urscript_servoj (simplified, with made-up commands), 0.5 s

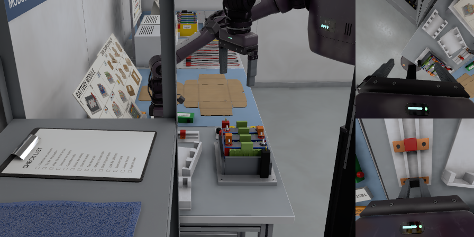R joints 52 46 -81 30 -58 4 105, 474 -536 30, 0 0 -100, 53 85 0, 24. L joints 121 5 -112 79 -78 34 161, 512 -6 438, 0 0 -100, 0 -100 0, 110. Torso joints 917. Base. Camera 1206 871 829, -45 -78 -42, -86 51 -2
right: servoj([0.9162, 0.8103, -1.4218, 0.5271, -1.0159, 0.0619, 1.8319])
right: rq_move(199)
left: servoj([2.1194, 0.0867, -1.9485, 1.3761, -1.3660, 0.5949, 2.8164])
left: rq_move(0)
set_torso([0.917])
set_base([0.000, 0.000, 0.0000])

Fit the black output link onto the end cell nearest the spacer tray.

right: servoj([0.9111, 0.8300, -1.4133, 0.5623, -1.0170, 0.0499, 1.8427])
right: rq_move(223)
left: servoj([2.1196, 0.0874, -1.9483, 1.3770, -1.3660, 0.5946, 2.8166])
set_base([0.000, 0.000, -0.0003])
